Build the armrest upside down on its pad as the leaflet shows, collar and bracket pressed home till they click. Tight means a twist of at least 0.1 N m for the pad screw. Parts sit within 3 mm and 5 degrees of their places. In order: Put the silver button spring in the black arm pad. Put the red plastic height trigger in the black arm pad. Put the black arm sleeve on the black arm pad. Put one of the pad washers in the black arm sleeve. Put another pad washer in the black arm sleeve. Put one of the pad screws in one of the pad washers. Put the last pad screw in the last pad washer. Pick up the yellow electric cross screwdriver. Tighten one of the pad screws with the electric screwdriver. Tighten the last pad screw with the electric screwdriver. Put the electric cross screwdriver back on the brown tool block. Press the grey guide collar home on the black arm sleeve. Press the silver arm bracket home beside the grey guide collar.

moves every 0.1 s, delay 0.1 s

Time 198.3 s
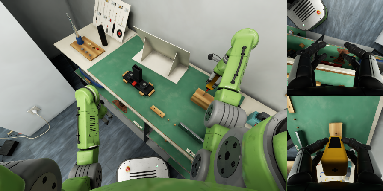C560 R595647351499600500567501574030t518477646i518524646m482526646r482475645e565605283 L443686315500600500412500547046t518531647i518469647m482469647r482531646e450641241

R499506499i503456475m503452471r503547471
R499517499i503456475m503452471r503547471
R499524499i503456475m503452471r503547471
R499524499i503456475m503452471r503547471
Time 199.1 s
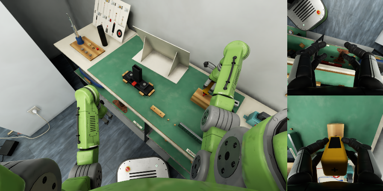C560 R595661351499600500567501574030t518477646i518524646m482526646r482475645e565613281 L443686315500600500412500547046t518531647i518469647m482469647r482531646e449641241

Ri503456475m503452471r503547471
Ri503456475m503452471r503547471
Ri503456475m503452472r503547471
Ri503456475m503452472r503547471
Ri503456475m503452471r503547471
R499499499t499518493i502473489m502470488r502529487
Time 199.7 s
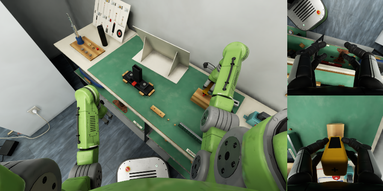C560 R595661351499600500567501574030t518477646i518524646m482526646r482475645e565613281 L443686316500600500412500547046t518531647i518469647m482469647r482531646e450641241

Rt500502500i500497500m500497500r500503500
Rt500499500i500501500m500501500r500499500
Rt500499500i500501500m500501500r500499500
Rt500499500i500501500m500501500r500499500
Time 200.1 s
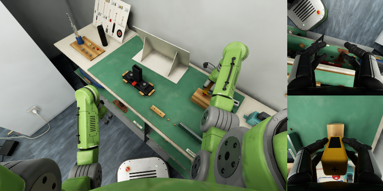C560 R595661351499600500567501574035t518475647i518526647m482528646r482473646e565613282 L443686316500600500412500547046t518531647i518469647m482469647r482531646e450641241

Rt500498500i500501500m500501500r500499500
Rt500491500i500508500m500507500r500492500
Rt500487500i500512500m500512500r500488500
R499499498t500490500i500510500m500509500r500491500
Rt500496500i500505500m500503500r500496500
